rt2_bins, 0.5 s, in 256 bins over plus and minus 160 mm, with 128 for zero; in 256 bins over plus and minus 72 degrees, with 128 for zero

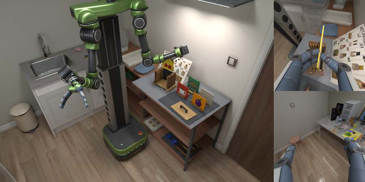R 472 -557 560, 71 -50 -50, -57 -82 0, 126, tips 0 -75 146, 12 74 147, -12 74 147. L 159 552 341, -67 -23 -71, -24 97 -9, 0, tips 0 8 144, 12 -7 146, -12 -7 145. Base. Camera 1389 -717 1331, -65 43 -63, 58 81 -4

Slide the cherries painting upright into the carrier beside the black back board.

0 128 128 128 128 128 128 0 128 128 128 128 128 128 128 128 128 127 127 118 129 128 128 255 128 128 128 128 128 128 128 128 128 128 128 128
